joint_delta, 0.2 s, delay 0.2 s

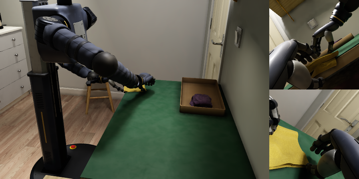R joints 75 29 -117 103 115 15 -44, 451 83 827, 18 53 -83, 26 79 56, 30, tips 14 24 124, 21 69 125, 4 69 125, -13 70 121, -27 72 109. L joints -49 5 -13 119 -3 24 -4, 321 111 811, 83 -19 -53, -51 12 -85, 48, tips 15 -15 124, 21 -78 125, 4 -78 125, -13 -79 122, -28 -81 109. Torso joints 677. Base. Camera 605 -1211 1360, -15 91 -39, 99 17 1

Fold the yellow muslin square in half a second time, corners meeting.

R495501504496492496504504t498496500l500500500 L517499501494502489503504t500502500i500498500m500498500r500497500l500497500 B500500500
